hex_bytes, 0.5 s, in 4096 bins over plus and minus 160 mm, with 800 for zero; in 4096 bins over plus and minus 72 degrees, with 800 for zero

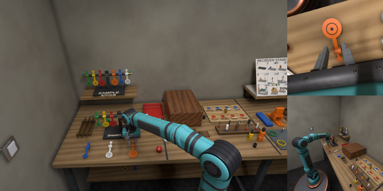R -107 879 850, 0 100 0, -100 0 -2, 33. Base. Camera 939, -2 52 86, 100 4 0

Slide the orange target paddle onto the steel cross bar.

8017FE9E2800800800B40800800800
